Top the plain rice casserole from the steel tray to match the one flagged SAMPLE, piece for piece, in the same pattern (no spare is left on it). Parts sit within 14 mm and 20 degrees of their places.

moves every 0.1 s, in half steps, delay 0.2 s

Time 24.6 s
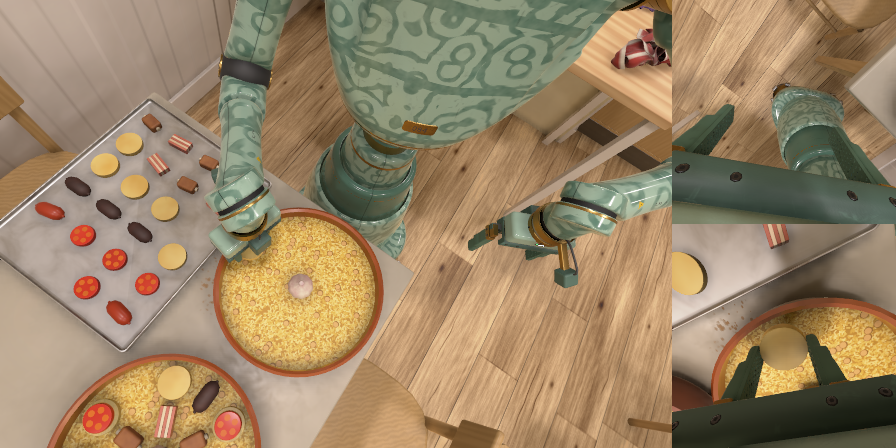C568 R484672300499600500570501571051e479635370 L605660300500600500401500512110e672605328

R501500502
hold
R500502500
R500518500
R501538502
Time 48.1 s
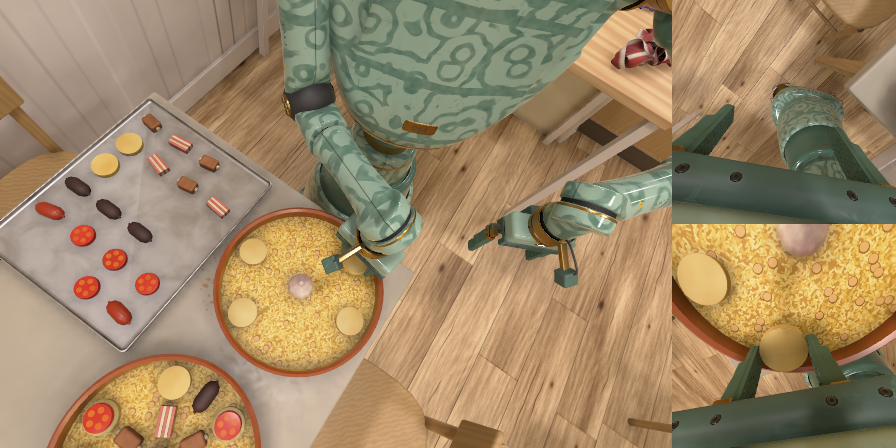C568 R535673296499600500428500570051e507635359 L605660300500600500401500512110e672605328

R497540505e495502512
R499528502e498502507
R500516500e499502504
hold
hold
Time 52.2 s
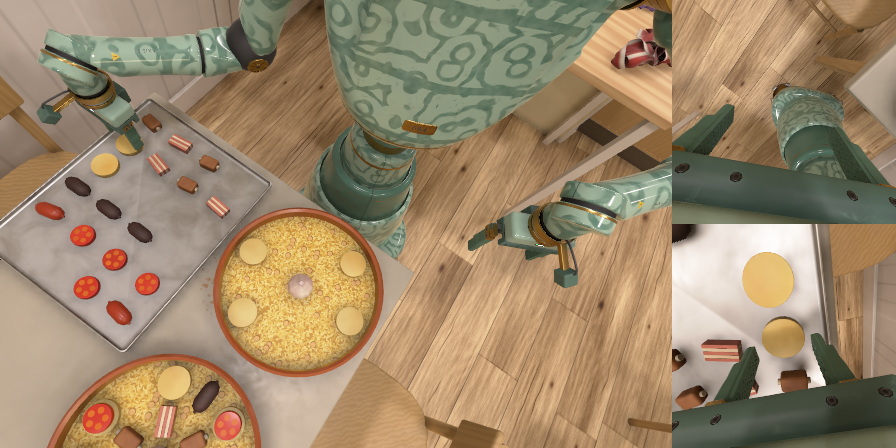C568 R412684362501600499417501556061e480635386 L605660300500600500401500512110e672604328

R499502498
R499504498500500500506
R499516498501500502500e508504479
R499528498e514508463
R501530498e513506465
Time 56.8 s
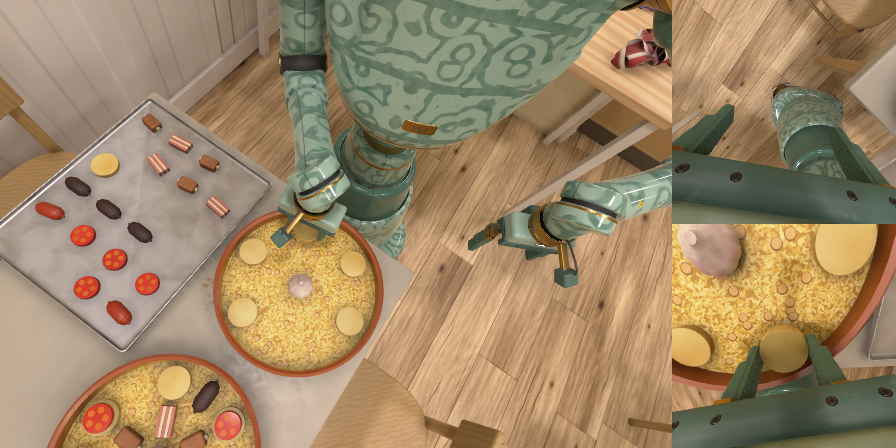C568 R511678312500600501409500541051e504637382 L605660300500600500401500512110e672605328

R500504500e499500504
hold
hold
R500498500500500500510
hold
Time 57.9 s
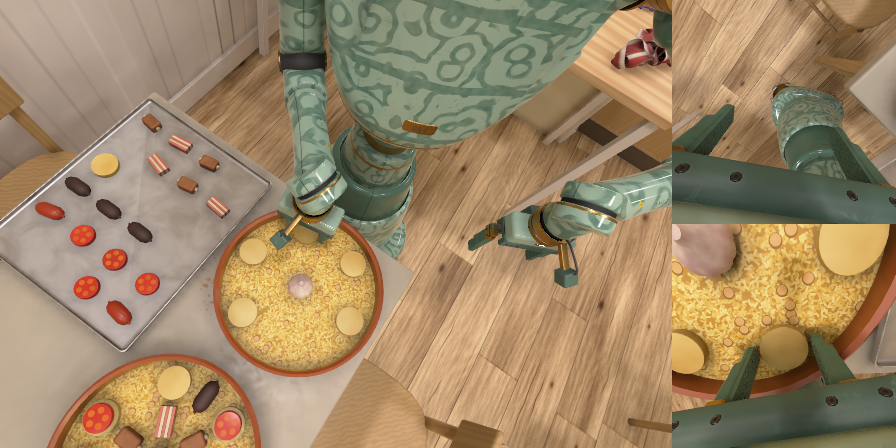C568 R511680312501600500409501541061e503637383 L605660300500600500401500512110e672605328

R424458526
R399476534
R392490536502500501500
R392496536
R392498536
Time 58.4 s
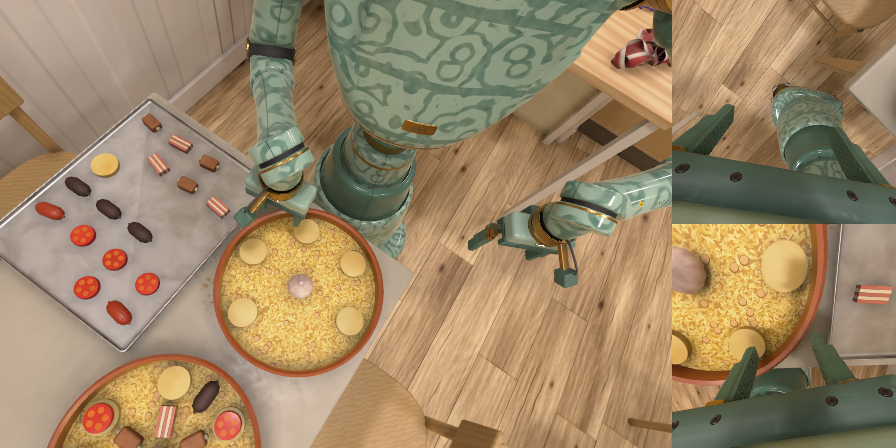C568 R491669319500600500409501541061e486636387 L605660300500600500401500512110e672605328

R390502536
R390504536
R392506536
R392508536
R392510536
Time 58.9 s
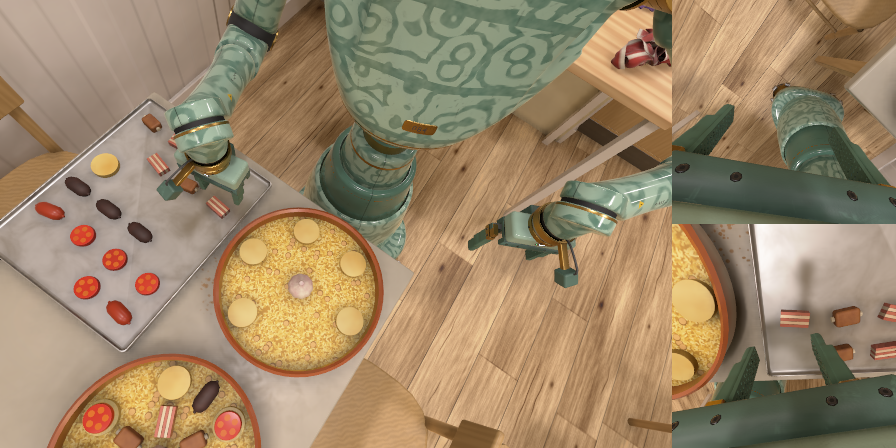C568 R465669327500600500409500541061e480633395 L605660300500600500401500512110e672605328

R391512534e489498499
R391512534e503506480
R394514535e506510465
R396518535e503510453
R396522535501502502500e494508445
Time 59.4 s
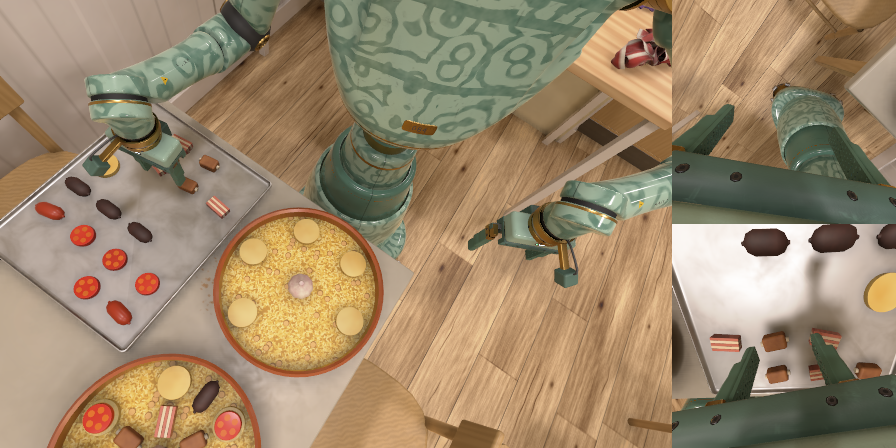C568 R434672337500600500409500541061e477633394 L605660300500600500401500512110e672604328

R395524533e483504441
R399528532e478500433
R414538527e480496433
R437542519e481494449
R465528510e488496472
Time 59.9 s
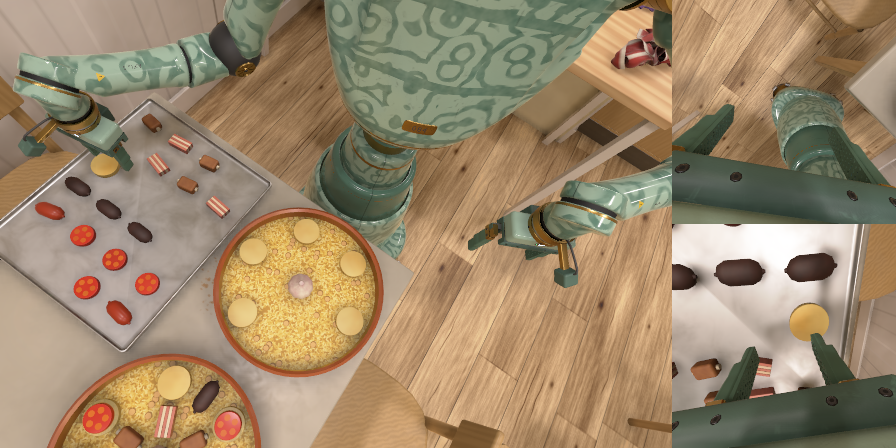C568 R409679346501600500409501542061e473633381 L605660300500600500401500512110e672605328

R487510504
hold
R502500499
hold
hold
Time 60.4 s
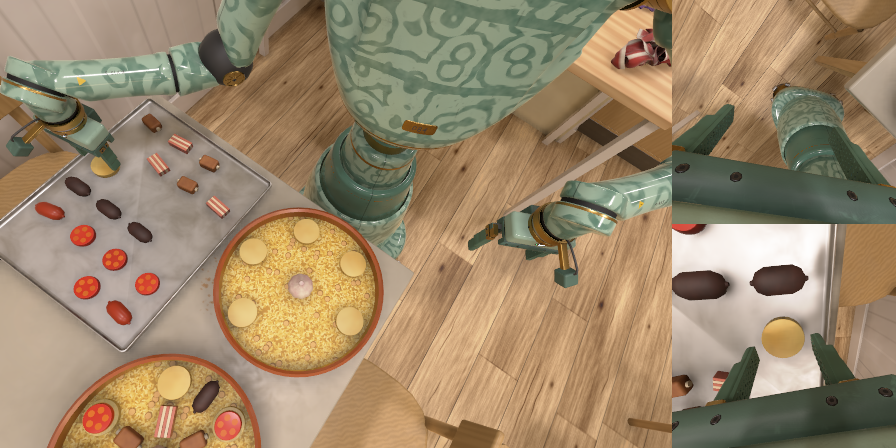C568 R403684348500600500409500542061e470632375 L605660300500600500401500512110e672605328

R500514500500498500506
R500530500
R500532500
R499522498e506502479
R502512499
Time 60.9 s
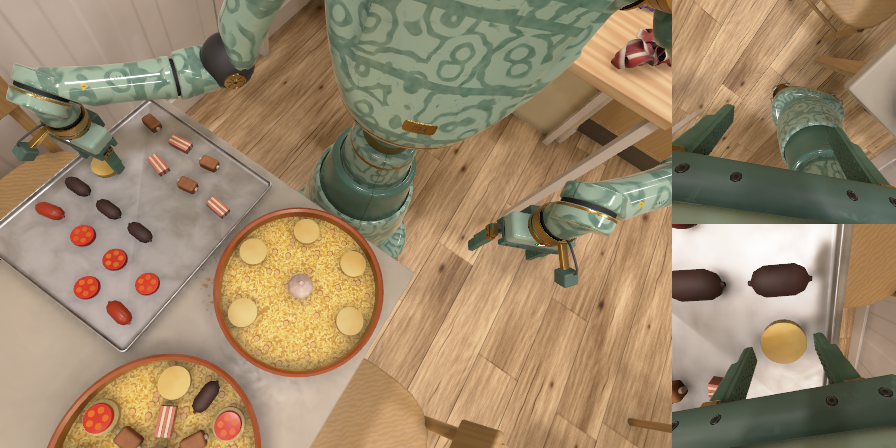C568 R403688348500600500409500541067e471633372 L605660300500600500401500512110e672605328

R502504499500500500500
hold
hold
R500500500500500500482
hold
hold
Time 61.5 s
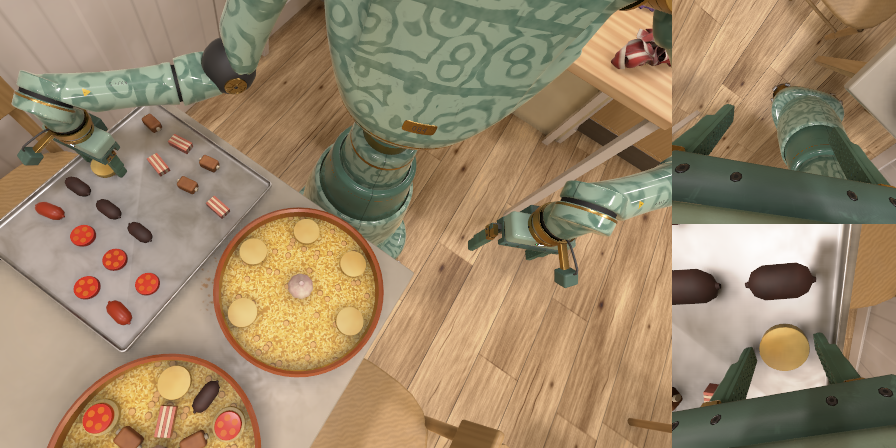C568 R403690348500600500409500541067e472633371 L605660300500600500401500512110e672605328

hold
R500486500
R500466500
R515452487
R543452462
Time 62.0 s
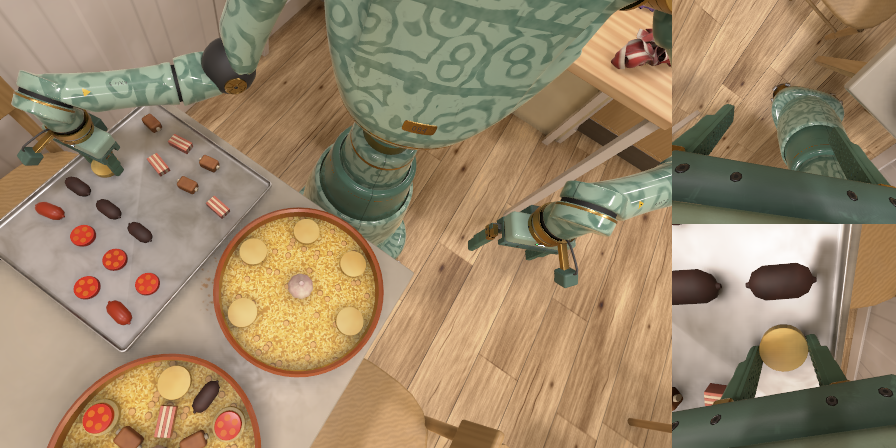C568 R403689348500600500409500541051e472633371 L605660300500600500401500512110e672605328

R568458440
R581468428
R584476425
R584480425
R584482423
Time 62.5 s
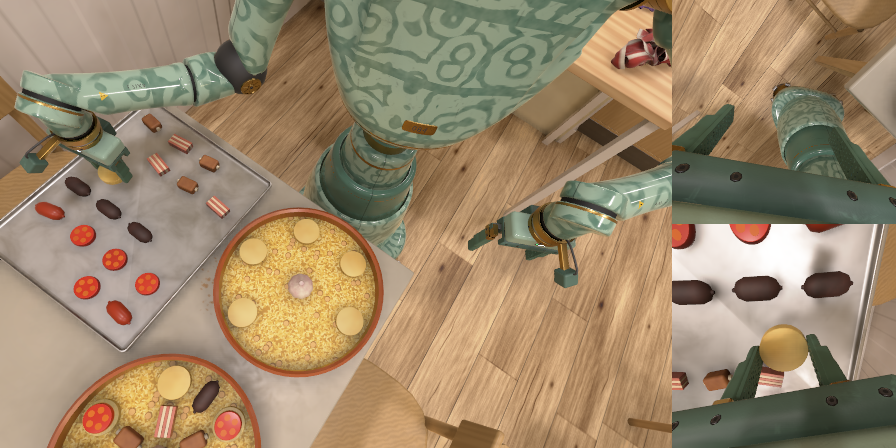C568 R415678337499600500409499541051e477635372 L605660300500600500401500512110e672605328

R586484423
R586486423
R586486423
R584488425
R584488425
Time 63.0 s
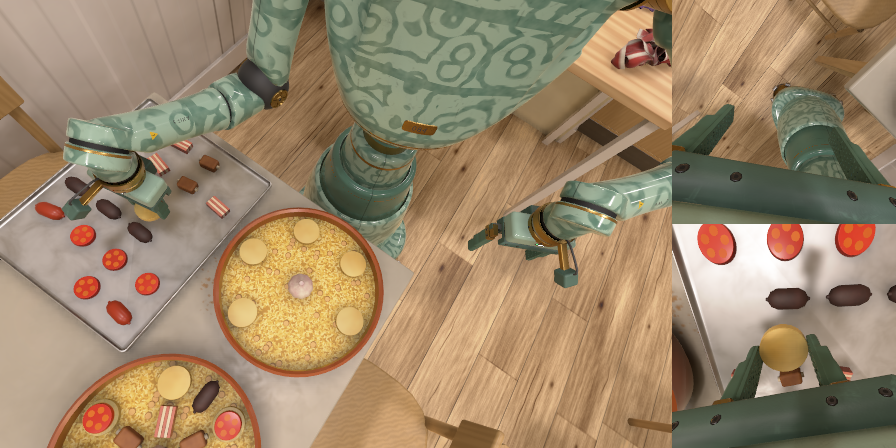C568 R439674314499600500409499541051e489636364 L605660300500600500401500512110e672605328

R586490425
R586490423
R584490423
R584490425
R584490425e541480455
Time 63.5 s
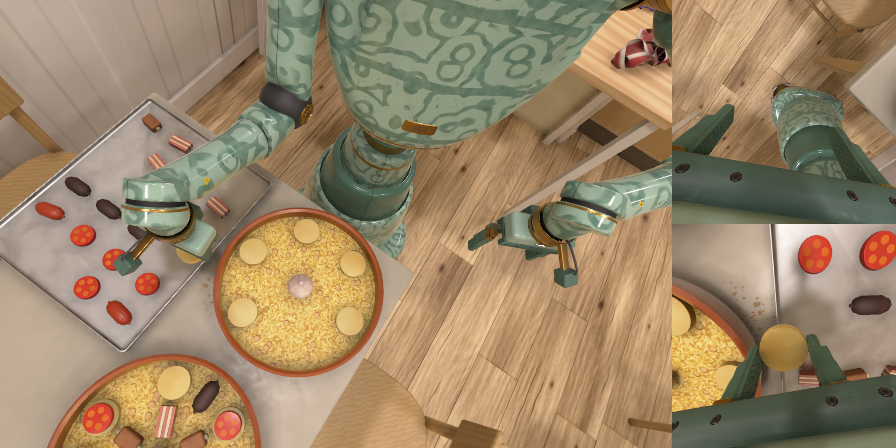C568 R462671294500600500409500541051e501634351 L605660300500600500401500512110e672605328

R586492425e526480459
R584494425e517478459
R584496425e520474455
R584498425e518472453
R586498425498500499500e509468452
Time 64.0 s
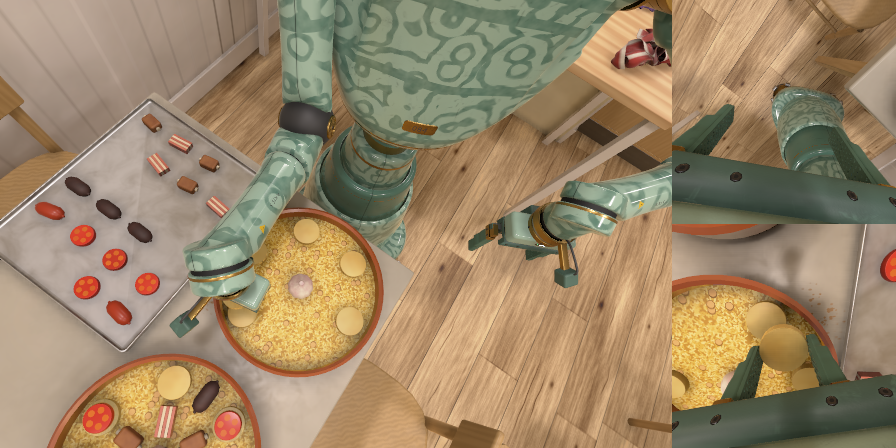C568 R484670274500600501409500541051e508627339 L605660300500600500401500512110e672605328

R578504431e507466452
R567512439e505464455
R548514457e503474466
R523508481e500488485
hold
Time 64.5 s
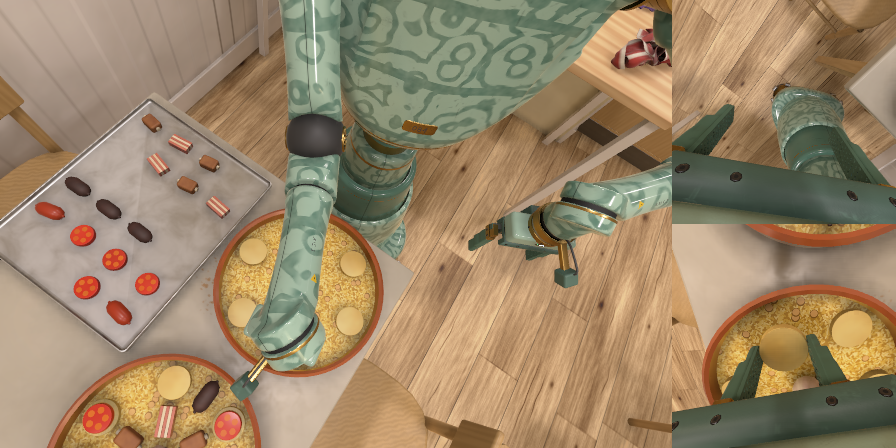C568 R504671256500600501409500541051e510618326 L606660300500600500401500512110e672605328

hold
hold
R502522499
R504542499
R502544501
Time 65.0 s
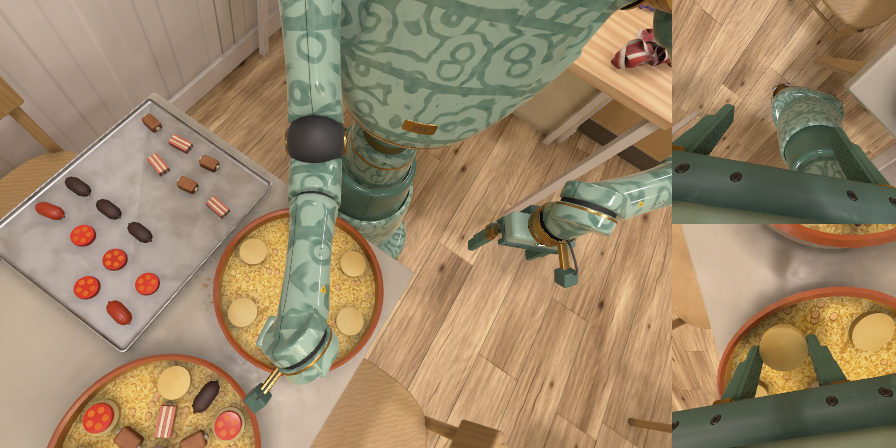C568 R506672254501600500409501541051e510618326 L605660300500600500401500512110e672604328

R500530500
R500516500
hold
hold
hold
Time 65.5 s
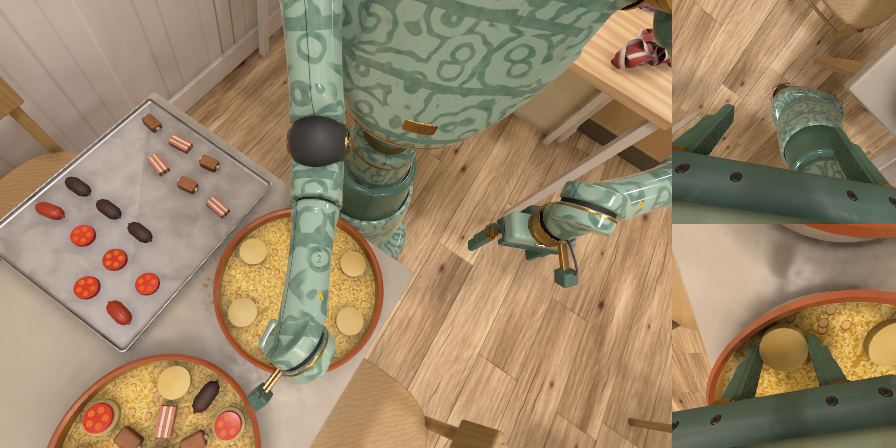C568 R506681254501600500409501541051e510618326 L605660300500600500401500512110e672604328

R501500502501500502510
hold
R500498500
hold
R498486501
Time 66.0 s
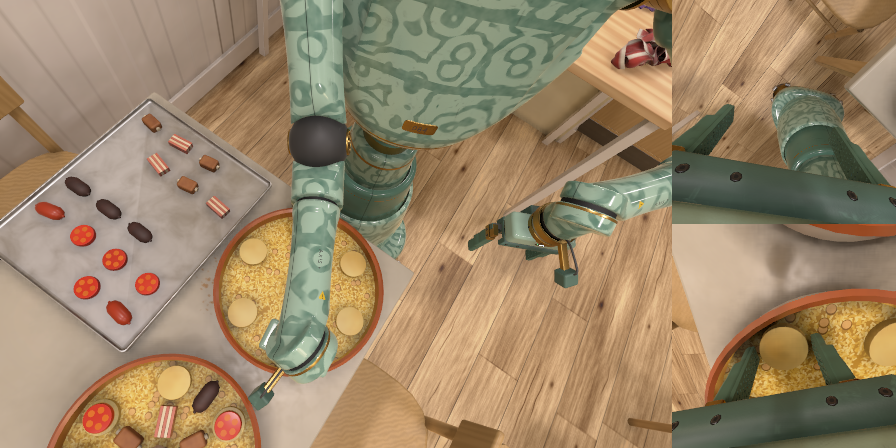C568 R506681254500600500409500541061e511618326 L605660300500600500401500512110e672604328

R498466501
R480452510
R445454525
R411466539e446532530
R396482543e434530532
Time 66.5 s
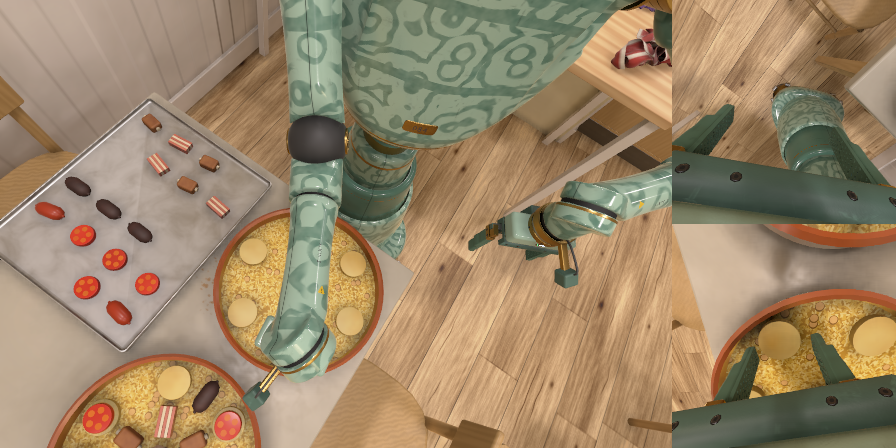C568 R501673256500600499409500541061e508620328 L606660300500600500401500512110e672604328

R392496544e432526532
R393502546
R393506546
R393510546
R392514544
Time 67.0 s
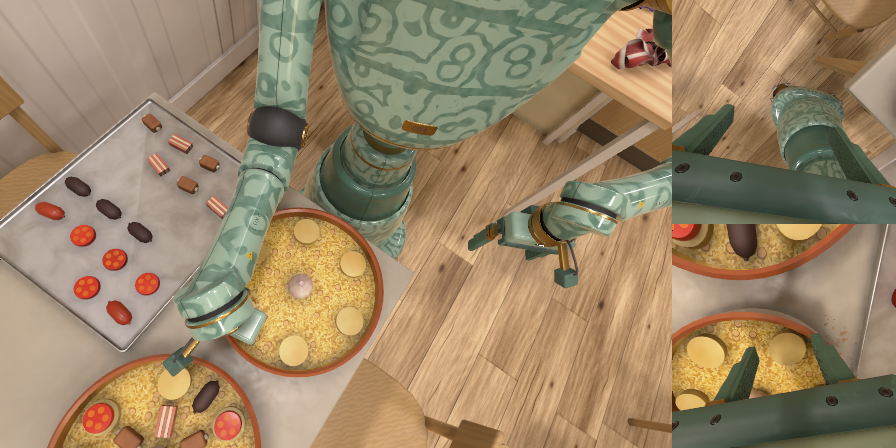C568 R474671268500600500409500541061e492627337 L606660300500600500401500512110e672605328

R393518546
R395522545
R396528545e452498522
R409538539e461496516
R427548530
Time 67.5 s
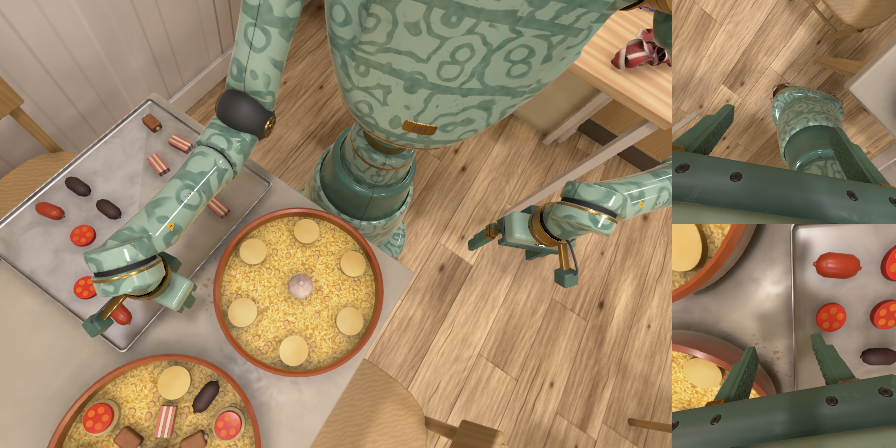C568 R448675279500600500409500541061e481628342 L605660300500600500401500512110e672605328

R454540520
R479518508
R496504501
hold
hold
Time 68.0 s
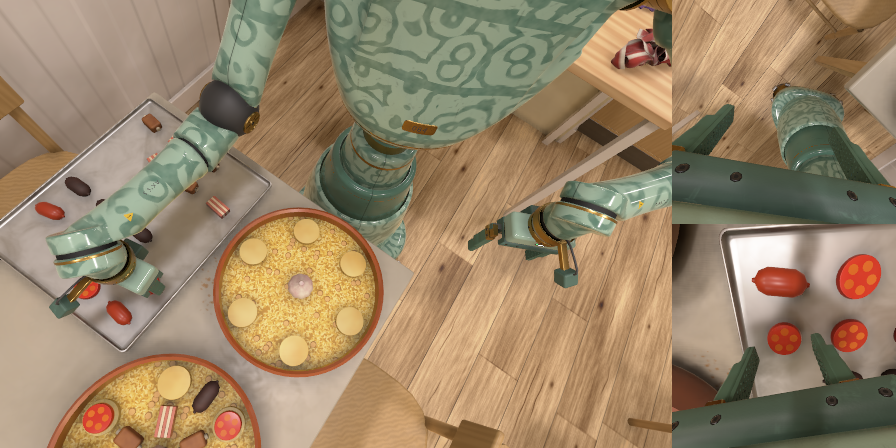C568 R435684285500600500409500541061e475627344 L605660300500600500401500512110e672604328

hold
R499514502500500500492
R499530504
R501532504
R502524501
R502512501
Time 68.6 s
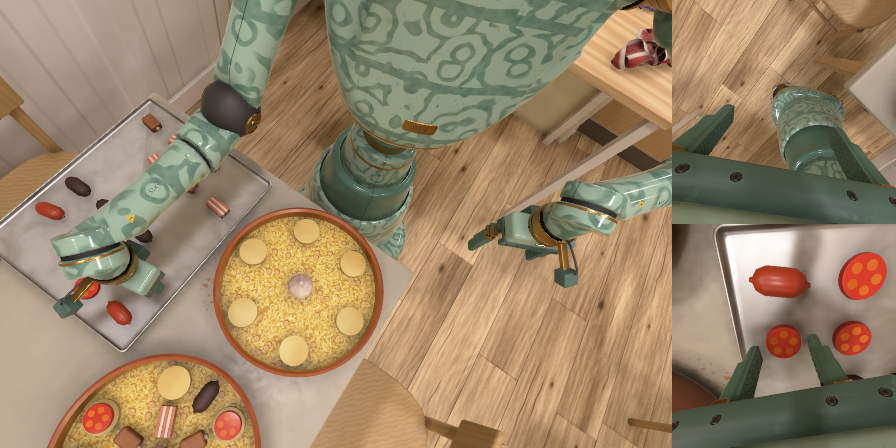C568 R435688285500600500409500541053e476627344 L605660300500600500401500512110e672604328

hold
hold
R500500500
hold
R500500500500500500497
R500498500500500500496
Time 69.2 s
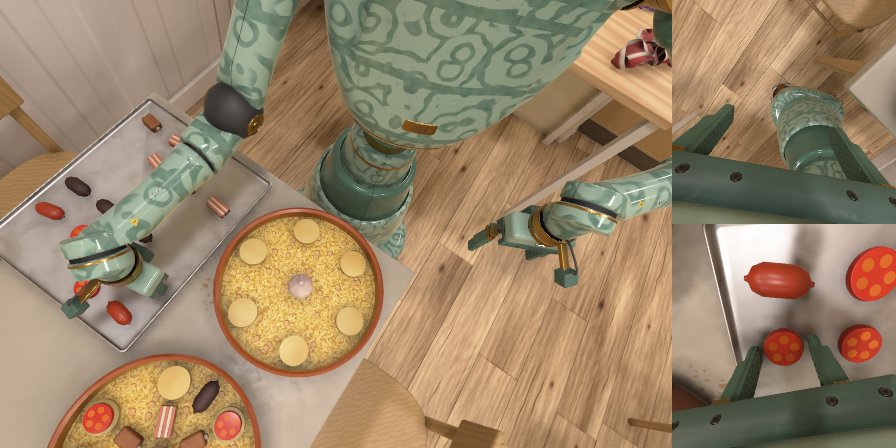C568 R435690285500600500409500541053e477627343 L605660300500600500401500512110e672604328

hold
R500500500500500500497
hold
R501500502500500500497
hold
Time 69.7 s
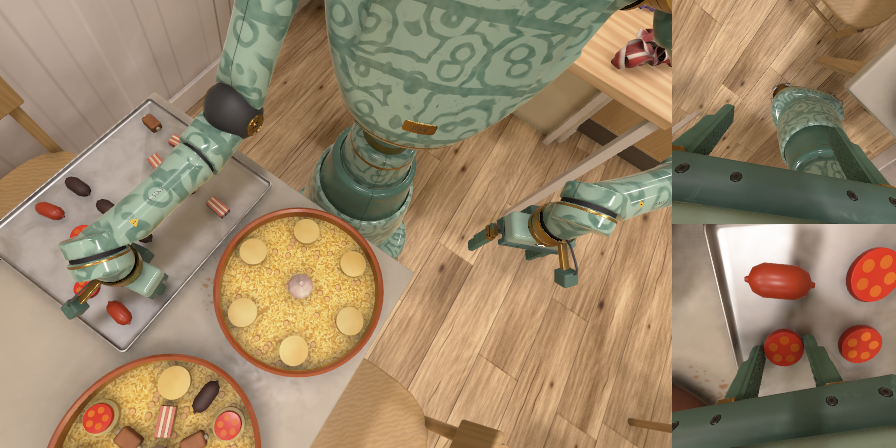C568 R435690285500600500409500541046e477627343 L605660300500600500401500512110e672604328

hold
R500498500
R500498500500500500497
R498498501500500500496
R498500501500500500509
R500500500500500500497
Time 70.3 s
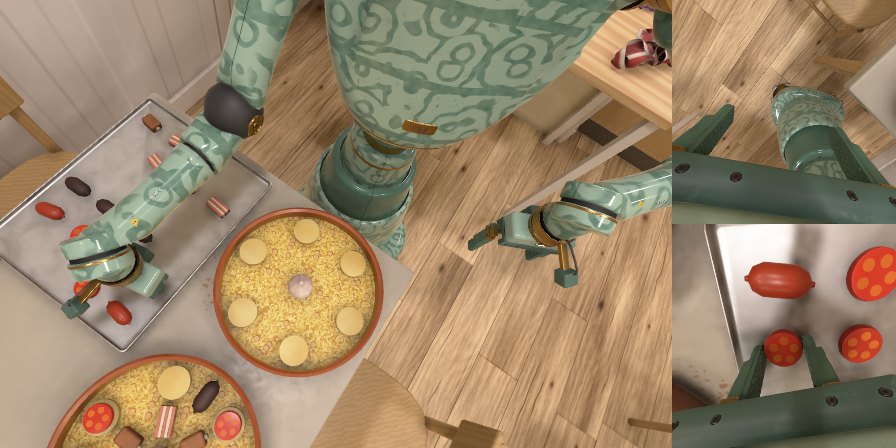C568 R435690285500600500409500541042e477627343 L605660300500600500401500512110e672604328

R500498500500500500509
hold
R501500502500500500497
R501498502500500500509
R500486500
R504470499500500500509
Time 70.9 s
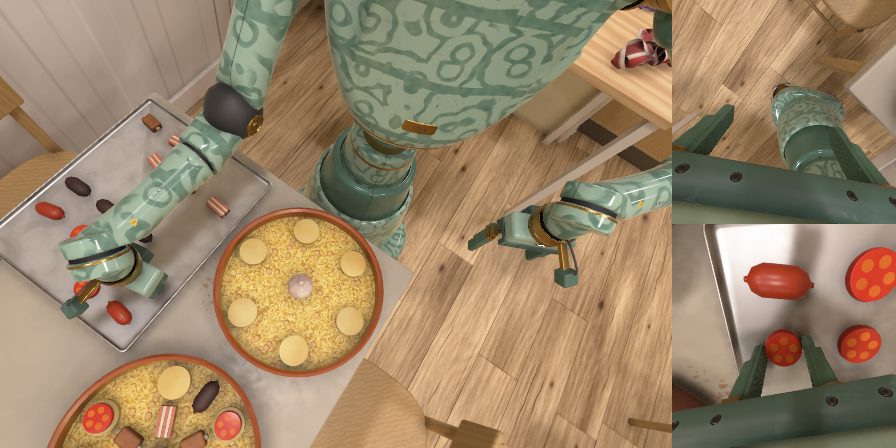C568 R435690285500600500409500541040e477627343 L605660300500600500401500512110e672604328

R524450491
R548438480
R571442471
R584454465e522502491
R591466461e527500486
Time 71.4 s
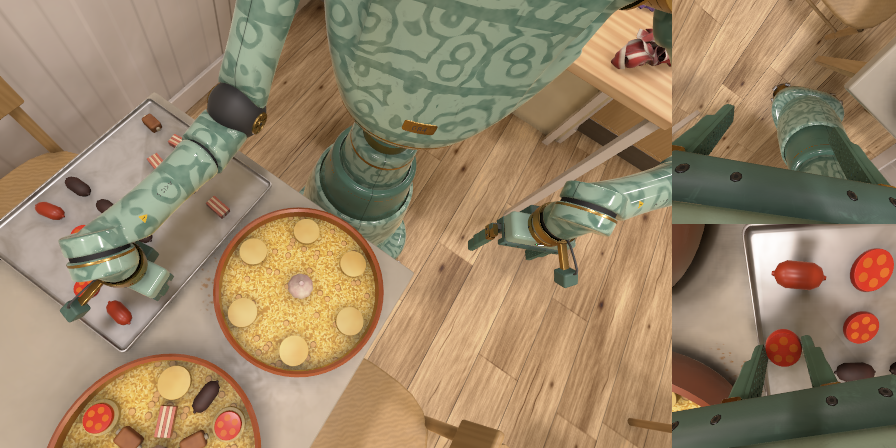C568 R441679282499600500409499541040e478628344 L605660300500600500401500512110e672604328

R593472460
R595474460
R595478462
R595482462
R595484460
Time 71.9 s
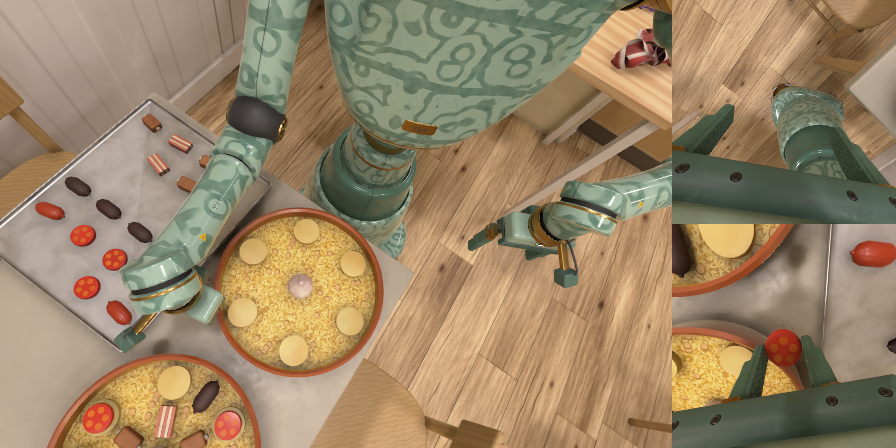C568 R468671271500600500409499541040e489627339 L605660300500600500401500512110e672605328

R595488460
R595490460
R595494462e548480471
R591498463
R580508468
